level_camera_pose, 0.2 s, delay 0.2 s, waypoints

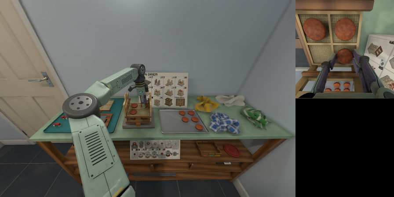R -29 420 577, 12 99 0, -1 0 100, 47. Base. Camera 542, 0 55 84, 100 0 0
R493605394512599500499500600047 B500500500

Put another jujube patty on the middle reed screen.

R493605394512599500500500600057 B501500500
